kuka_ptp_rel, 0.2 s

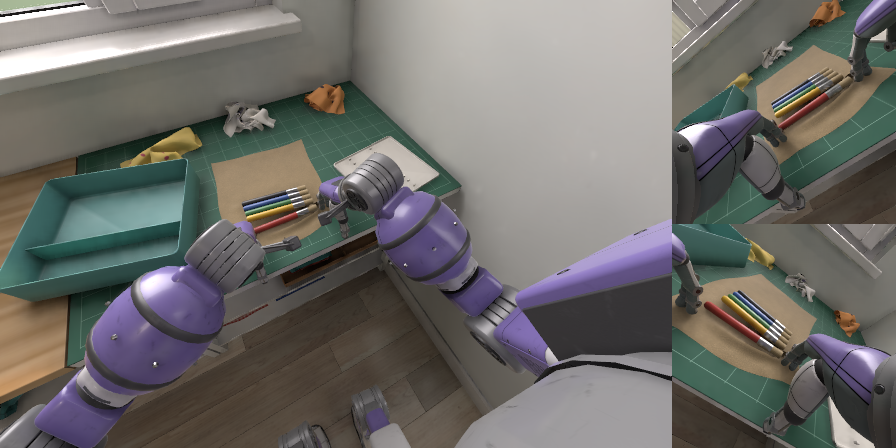R joints 33 21 -17 120 12 -86 21, 462 -159 17, -4 0 -100, 100 7 -4, 81, tips 15 -1 124, 24 95 126, 6 95 125, -10 40 66. L joints 54 23 -58 119 5 -98 64, 431 31 17, -4 0 -100, -100 -7 4, 79, tips 15 0 125, 24 -94 125, 6 -94 125, -10 -40 66. Torso joints 429. Base. Head -23 56. Camera 151 -28 498, 51 -22 -83, -40 -92 0

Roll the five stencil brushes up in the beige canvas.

R: PTP_REL {A1 -1.73, A2 0.46, A3 0.22, A4 1.63, A5 -0.49, A6 0.74, A7 0.28}
R: GRIP(80.7)
L: PTP_REL {A1 -0.30, A2 0.20, A3 -0.26, A4 0.52, A5 -0.72, A6 0.15, A7 0.25}
L: GRIP(79.6)
